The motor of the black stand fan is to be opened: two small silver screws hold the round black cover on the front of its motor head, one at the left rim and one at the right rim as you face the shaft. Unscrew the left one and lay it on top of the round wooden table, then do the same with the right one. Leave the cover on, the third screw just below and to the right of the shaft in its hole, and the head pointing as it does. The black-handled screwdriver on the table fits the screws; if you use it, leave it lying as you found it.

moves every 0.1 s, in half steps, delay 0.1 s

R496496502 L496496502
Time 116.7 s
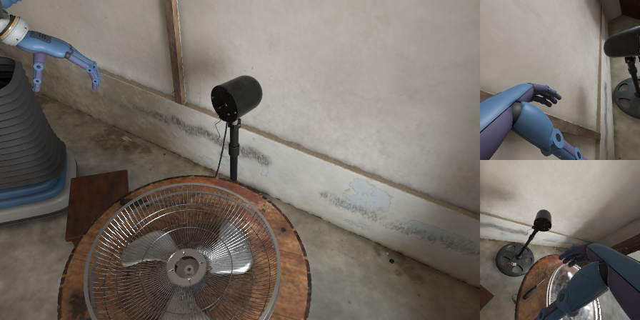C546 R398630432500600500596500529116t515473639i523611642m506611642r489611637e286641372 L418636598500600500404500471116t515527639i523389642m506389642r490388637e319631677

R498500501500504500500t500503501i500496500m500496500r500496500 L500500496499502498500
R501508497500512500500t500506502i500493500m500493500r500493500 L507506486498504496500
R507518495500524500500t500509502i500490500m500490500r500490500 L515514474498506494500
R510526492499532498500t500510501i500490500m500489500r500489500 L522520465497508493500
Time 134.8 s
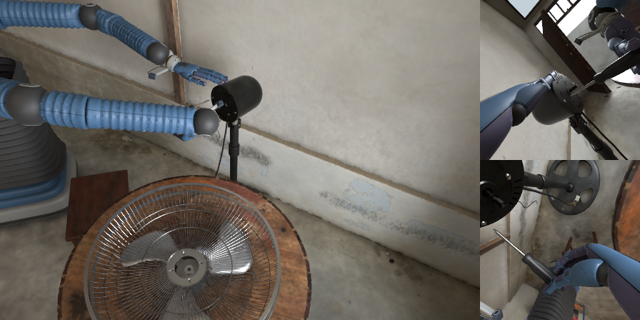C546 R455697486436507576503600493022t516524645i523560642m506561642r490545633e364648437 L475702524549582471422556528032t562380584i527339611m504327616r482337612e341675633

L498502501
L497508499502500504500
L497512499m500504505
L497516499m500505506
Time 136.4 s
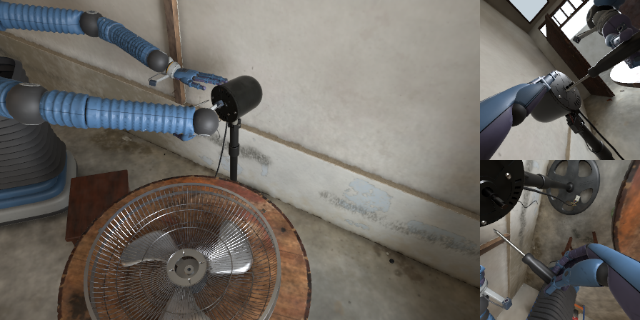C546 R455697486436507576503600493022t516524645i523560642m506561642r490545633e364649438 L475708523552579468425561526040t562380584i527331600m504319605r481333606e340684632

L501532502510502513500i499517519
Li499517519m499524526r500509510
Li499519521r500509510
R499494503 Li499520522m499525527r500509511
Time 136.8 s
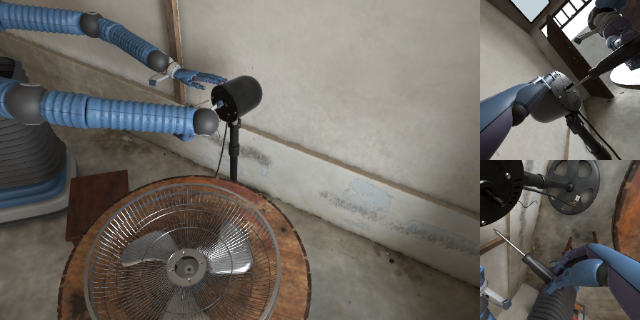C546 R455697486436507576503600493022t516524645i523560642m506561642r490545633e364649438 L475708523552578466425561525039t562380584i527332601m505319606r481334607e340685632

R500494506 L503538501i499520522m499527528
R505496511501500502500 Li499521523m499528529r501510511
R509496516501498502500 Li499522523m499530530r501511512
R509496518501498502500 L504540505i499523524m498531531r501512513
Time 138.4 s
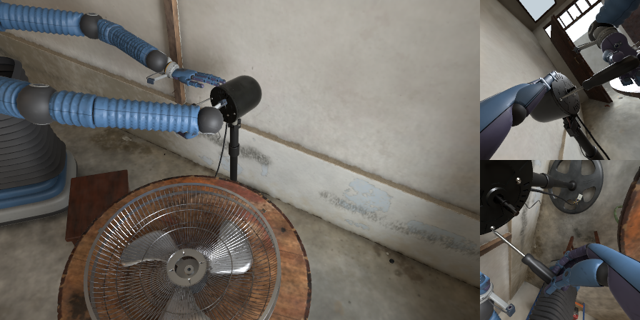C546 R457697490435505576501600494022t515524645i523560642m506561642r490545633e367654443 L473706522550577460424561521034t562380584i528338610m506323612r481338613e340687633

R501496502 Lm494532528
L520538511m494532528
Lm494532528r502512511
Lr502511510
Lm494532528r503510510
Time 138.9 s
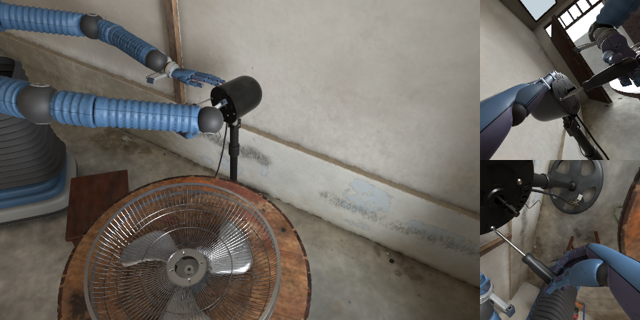C546 R457697490435505576501600494022t516524645i523560642m506561642r490545633e368654444 L473706522550576459423561520033t562380584i527339611m504324613r480340615e339688633

Lr503510509
L520540511r503509509
R499498503 Lr503508508
R500498504
R502498504 Lr504507507
Li496525521r504506507
R501498502 Lr504506506
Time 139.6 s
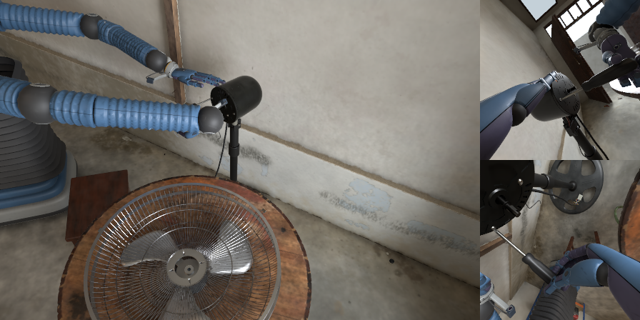C546 R457697490435505576501600494022t516524645i523560642m506561642r490545633e368654444 L472706522550576459423561520033t562380584i527339611m504324613r480340615e339688633

R502498504 Lr504506506
Lr505506506
Lr505505505
R502498504 Lr504504504
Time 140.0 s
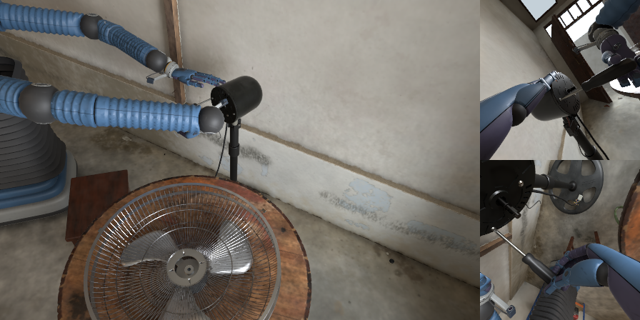C546 R457697490435505576501600494022t516524645i523560642m506561642r490545633e368654445 L473706522550576459423561520033t562380584i527339611m504324613r481340615e340688633

Lr504504504
R502498504 Lr504503503
R498498501 Li496525521e513438464
Lr503502502
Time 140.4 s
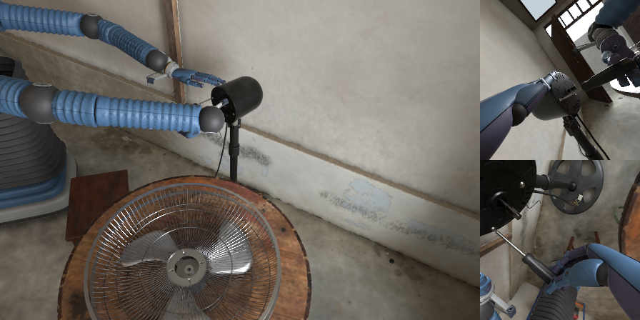C546 R458697490435505576501600494022t515524645i523560642m506561642r490545633e368655445 L473706522550577460423561520033t562380584i527339611m504324614r482340615e340688633

Li496525521r503502502
Lr502501501
Lr502501501
Lr501500500
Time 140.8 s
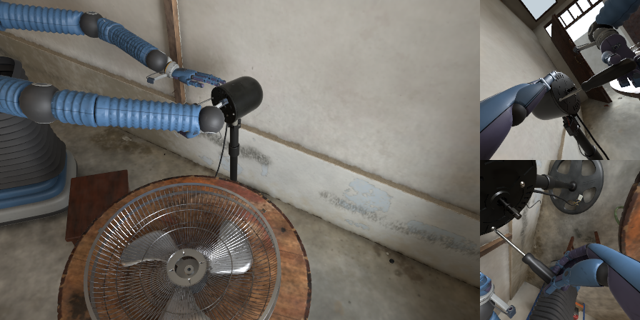C546 R458697490435505576501600494022t516524645i523561642m506561642r490545633e368654445 L473707522550577459423561520034t562380584i527339611m504324613r483339615e340686633

hold
Lr501500500
R499498503 Lr501499500
R502498504 Lr500499499
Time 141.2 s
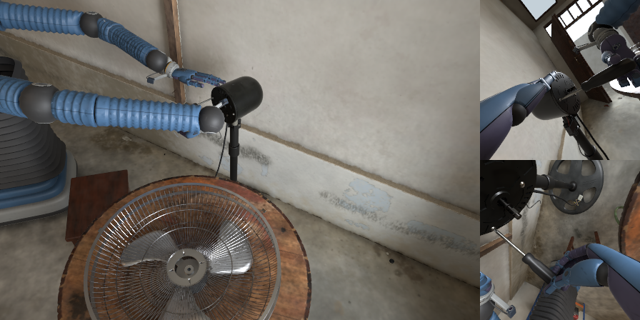C546 R458697490435505576501600494022t516524645i523561642m506561642r490545633e368654445 L473707522550577459423561520034t562380584i527339611m504324613r483339614e340686633

R502498506
R502500506 Lm495532528r500505505
R502500506 Li497525521r499499498
Lm496532527r499498496
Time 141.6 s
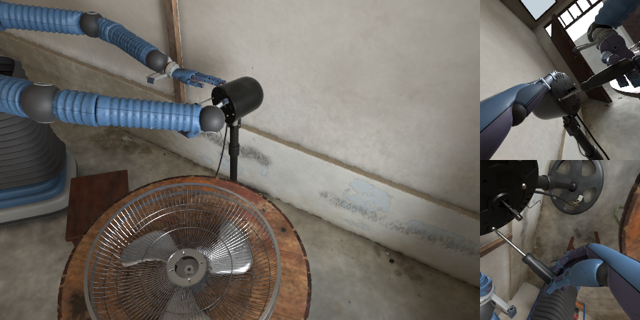C546 R458697491435505576501600494022t515524645i523561642m506561642r490545633e369655446 L473706522550577460423561520033t562380584i526339611m503325614r483340616e340686633

R502498506 Lr499497495
L515538509r499497495
Lm497532527r499497494
R502500504 Li498525521
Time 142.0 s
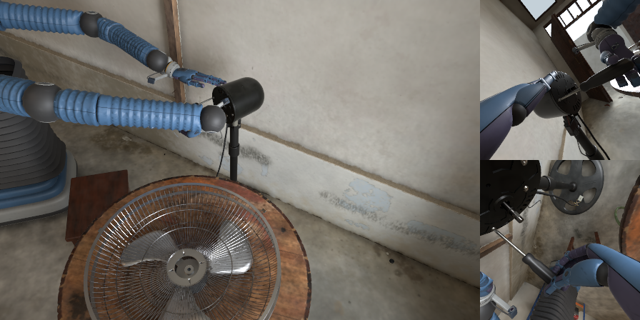C546 R459697491435505576501600494022t515524645i523561642m506561642r490545633e369655447 L473707522550577460423561520033t562380584i526339610m503325614r482340616e340685633

R502500506 Lr500499498
Lm498531527r500499500
R500498506 L512540508
R500498506
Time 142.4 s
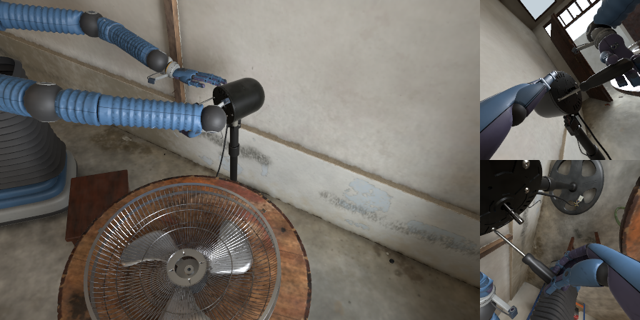C546 R459697491435505576501600494022t515524645i523561642m506561642r490545633e369655448 L474707522550577461423561521033t562380584i526338610m503325615r482337612e340685633

Li499526522m499531526
L511540506
hold
Lm499531526
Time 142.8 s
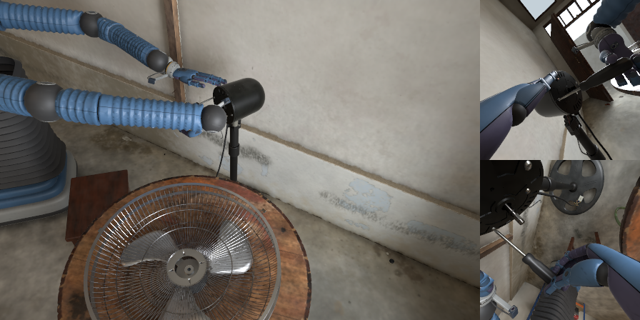C546 R459697491435505576501600494022t515524645i523561642m506561642r490545633e370655448 L474707522550577461423561521033t562380584i527338610m503326615r482337612e340685633

hold
hold
R497500508502504499500 L509540505i498527522
R494502511501506497500 L506538504
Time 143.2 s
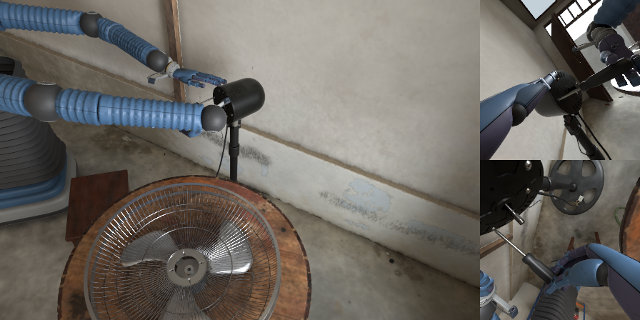C546 R459697492435505576501600494022t515524645i523561642m506561642r490545633e370655448 L474707522550577461423560520033t562380584i527338610m503325615r482337612e340685633

R491500510501508497500 L504536500m499531526
R490500513501510497500 L504534500i499527523m500531526
R490500513502510499500 L502532499
R492500512502510499500 L501532497i500526522m502531526
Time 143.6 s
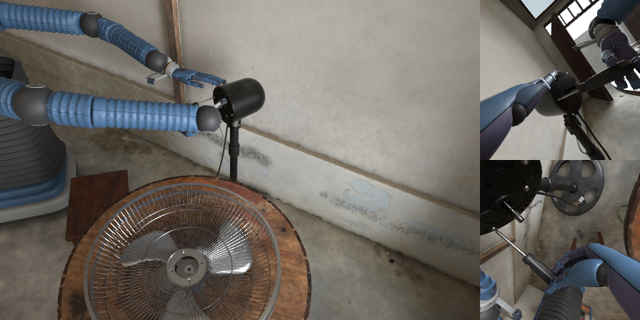C546 R458698494440506580502600495022t515524645i523561642m506561642r490545633e366653441 L473707522550577462423560520033t562380584i526339610m502326615r482337612e340686633

R492500512501508497500 L500530496i501526522
R492498512501508497500 L500530496m503530525
R496500510 L500530496i502526521
R500498506500504500500 Li503525521m504529524
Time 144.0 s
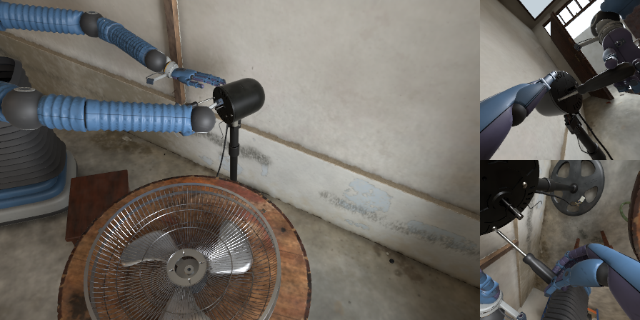C546 R456698495445505583502600495022t515524645i523561642m506561642r490545633e363651434 L473706522551578463423560521031t562380584i525340612m501328617r482337612e340685633

R502498506 Lm505528524
Li504524520
Lm505528523
Lm505528523
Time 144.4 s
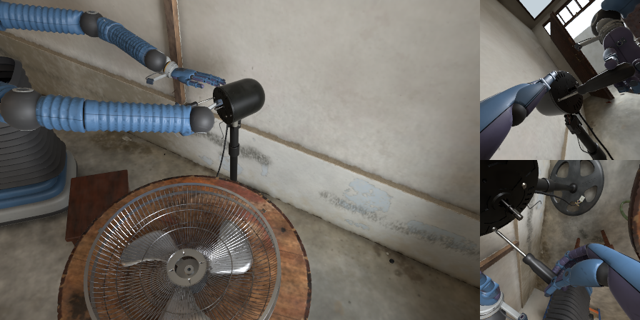C546 R456698495446505584502600495022t515524645i523561642m506561642r490545633e362650433 L473706522551578464423560521031t562380584i525340612m502328618r482337612e340685633

Li504523519m505528523
Lm505527523
Li504522519
Li503522518
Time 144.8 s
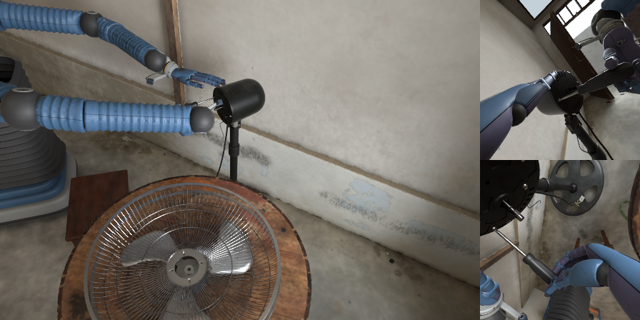C546 R456698495446505584502600495022t515524645i523561642m506561642r490545633e362650433 L473707522551578464423560521031t562380584i527341613m504328618r482337612e340685633

Lm504527522
Li503521518
hold
Li503520517
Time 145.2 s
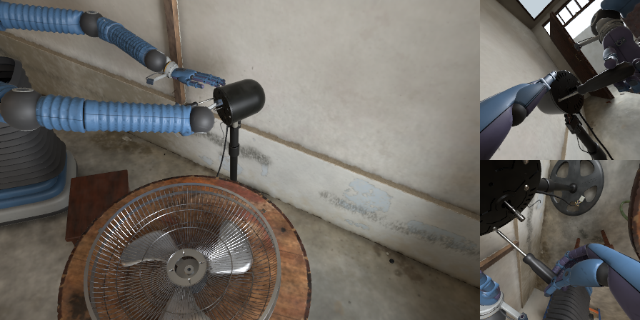C546 R456698495446505584502600495022t515524645i523561642m506561642r490545633e362650433 L473707522551578464423560521030t562380584i527341613m505329619r482337612e340685633

Li502520517m503526521
R500498504498500496500 Li502519516
R500496504489500489500 Lm503525521
R502492504481500486500
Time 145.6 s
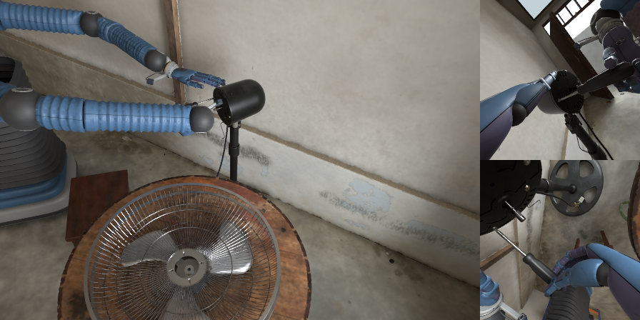C546 R456699495446507584504600493022t515524645i523561642m506561642r490545633e362650433 L473707522551578464423560521030t562380584i528341613m505329619r482337612e340685633

R502490506479500485500 Li502518516m502525521
R500492506478500483500 L500530496i502518515m502524520
R500494504478500483500 Li502517515
R500492504478500483500 Lm502524520
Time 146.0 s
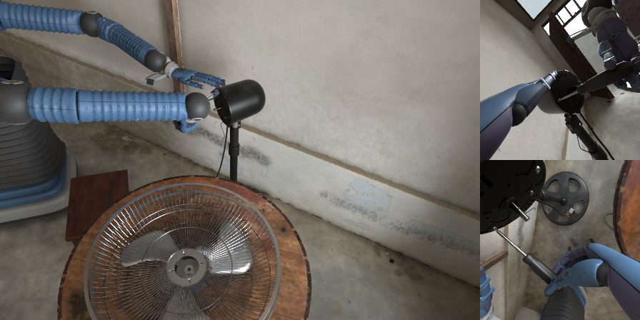C546 R456698496447526581514597478022t515524645i523561642m506561642r490545633e360643431 L473707522551578465423560522030t562380584i528341613m505329619r482337612e340685633

R500494504479500485500
R500494506481500486500 Li501516515m501523520
R502496504
Li501516514
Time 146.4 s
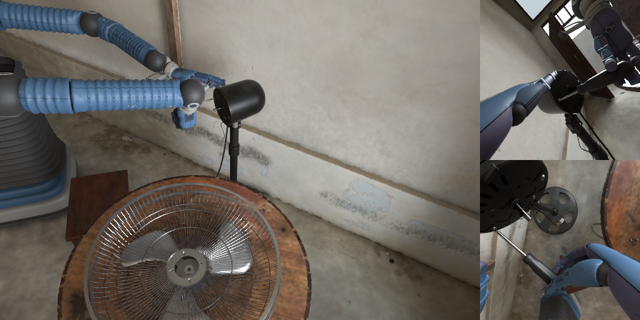C546 R456698496451542576523591465022t515524645i523561642m506561642r490545633e357636430 L473707523551578465423560522031t562380584i527340612m505329618r482337612e340685633

Lm502523519
Li502516514
Lm502523519
Lm502522519
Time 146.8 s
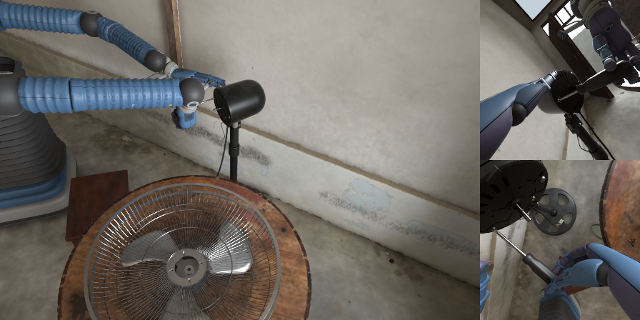C546 R456699495451542576523591465022t515524645i523561642m506561642r490545633e357636430 L473707522551579466423560523031t562380584i527340612m504329618r482337612e340685633

Li502515514
R492498497503500501500 L498516494
R483498490506498504500 L498500494
R482498483513496510500 L500478494i502514513
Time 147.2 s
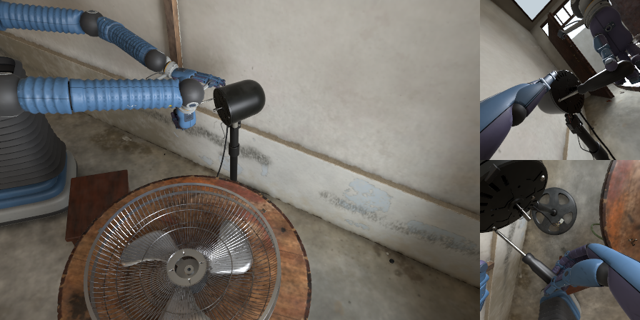C546 R455699495450541577523591466022t516524645i523561642m506561642r490545633e356636429 L473706523551579466423560523029t562380584i527342614m504330620r482337612e340684633

R489496483519496516500 L500458494i503511510m502519516e510424472
R493498483523496519500 L507450491515506511500i502510508m502517513e510414461
R496496484523494519500 L518448491519506509500i502504503m503509507
R494498485520494518500 L528460490522508506500i499492493m504498499
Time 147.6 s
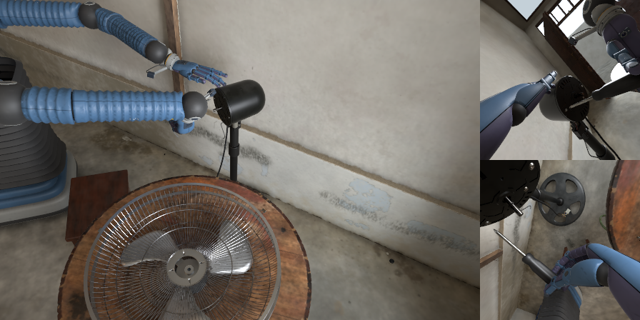C546 R453698491444524580513597480022t516524645i523561642m506561642r490545633e357641428 L475697522549582471423557529012t562380584i529356627m503350637r482337612e341673631

R494498490518496517500 L534472493521508504500i498488490m504492495
R494498492514496514500 L529482497519506503500i498488490m502490493
R496498495510496509500 L519486499513504501500i499491491m499486488
R497498499506498504500 L509492501m497487487
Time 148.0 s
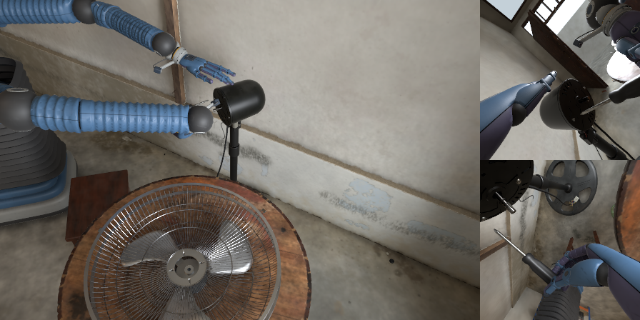C546 R453697489440508580503600492022t516524645i523561642m506561642r490545633e360647430 L482693521546586481423550540023t562380584i527343616m507341631r482337612e342662619

Lm497489488
hold
hold
R496498500
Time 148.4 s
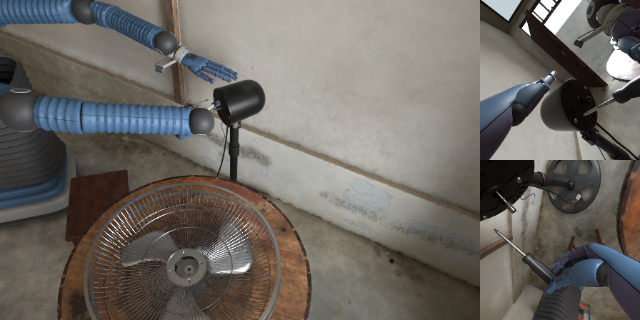C546 R453697488439506579501600494022t516524645i523561642m506561642r490545633e361649431 L483692521546587482423550541031t562380584i527339611m504328618r482337612e342661616

hold
L494500502
L494502502
hold
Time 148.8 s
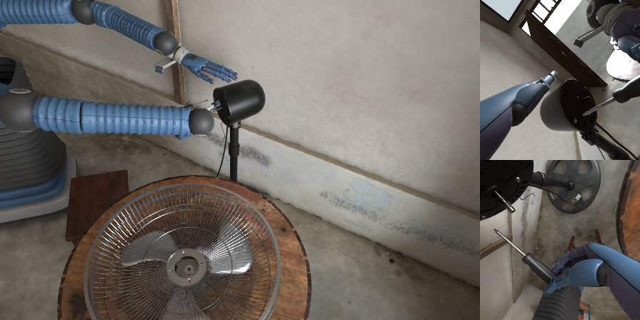C546 R453697488439506579501600494022t516524645i523561642m506561642r490545633e361649431 L483692521546587482423550541031t562380584i527339611m504328617r482337612e342661616

hold
hold
Li499510510m501510510r502506506
Lm501511511
Li499510510m501511511r502506506
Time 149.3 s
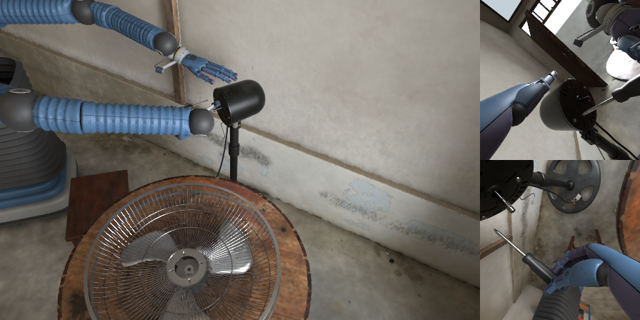C546 R453697488439506579501600494022t516524645i523561642m506561642r490545633e361649431 L483693521546587482423550541030t562380584i527341613m504330619r482338613e342661616

Li499507506m501508507r501506505
Lm501506504
Li500503502r500504503
L494496502m500503501r500504503
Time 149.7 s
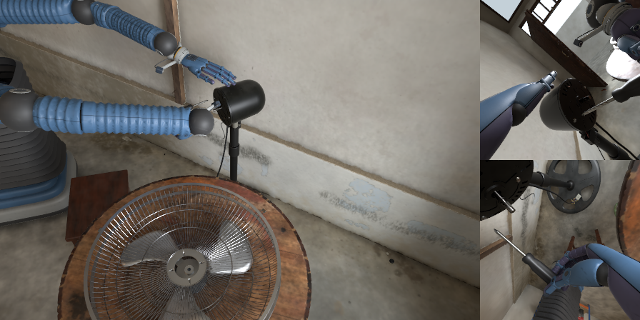C546 R453697488439506579501600494022t516524645i523561642m506561642r490545633e361649431 L483693521546587482423550541017t562380584i525353625m505343632r484347621e342661616

Lm500504502r500504503
Lm500505502r501504502
Lm500505502
Lm500505502r500501500
Lm500505502
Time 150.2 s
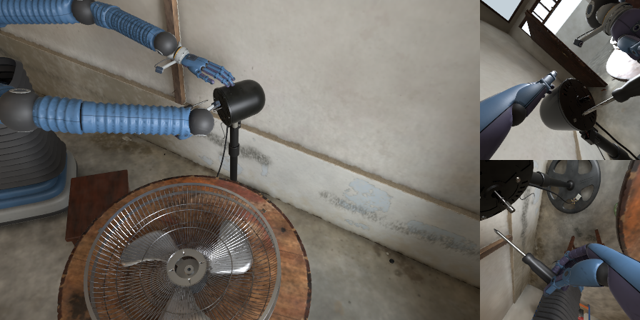C546 R453697488439506579501600494022t516524645i523561642m506561642r490545633e361649431 L483693521546587482423550541013t562380584i526354625m506350635r485353625e342661616

Lm499507503
Li500501501m499494497r501503502
Lm500492496
Lm500491494
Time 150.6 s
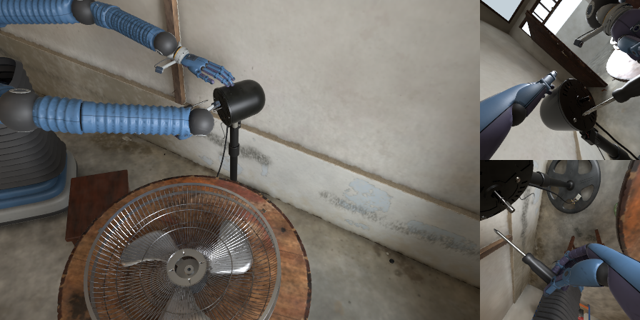C546 R453697488439506579501600494022t516524645i523561642m506561642r490545633e361649431 L483693521547587482423550541013t562380584i526355626m505350634r485354626e342661616

Lm500495496
Lm500498499
Lm500500501
hold
Lm500501501
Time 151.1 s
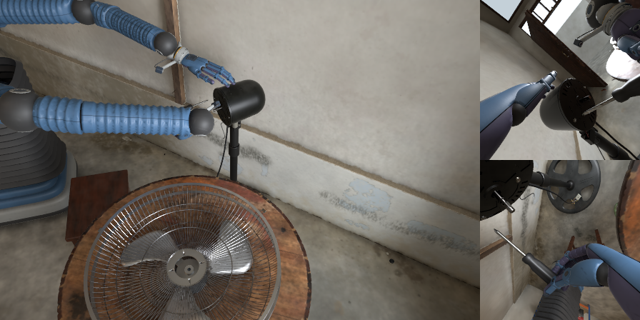C546 R453697488439506579501600494022t516524645i523561642m506561642r490545633e361649431 L483693521546587482423550541016t562380584i526355626m505343630r486355627e342661616

hold
hold
L507490491503494501500
L519486483504490505500
L521484478504490505500
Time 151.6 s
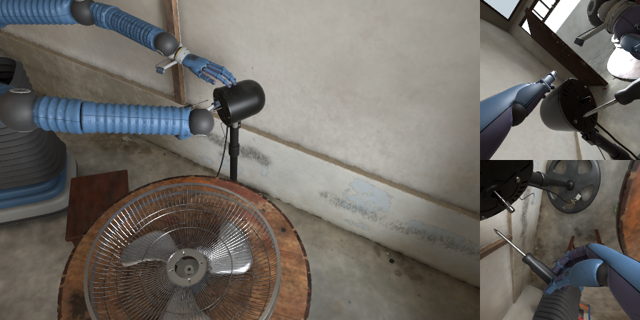C546 R453697488439506579501600493022t516524645i523561642m506561642r490545633e361649431 L485692519546587484422548539016t562380584i526355626m505344631r486355627e342661614

L515486485503492503500
L506490493503494501500
hold
hold
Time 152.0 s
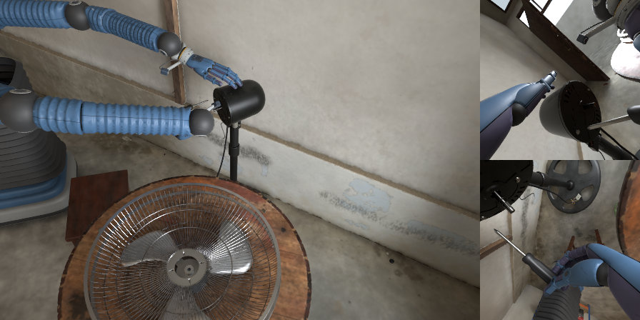C546 R453697488439506579501600494022t516524645i523561642m506561642r490545633e361649431 L488691517544589488418545536016t562380584i526355626m505344631r486355627e342660600

R496494502
hold
L494498500
L493502503
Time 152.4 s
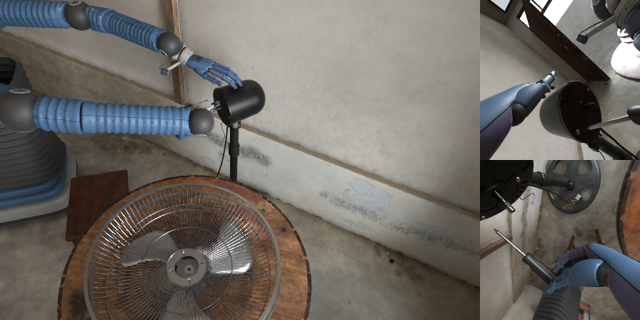C546 R453697488440506579501600494022t516524645i523561642m506561642r490545633e361649431 L488691517544589488419546536016t562380584i526355626m505344631r486355627e342660600

L493506503
L494508502
L494506500
L494506500
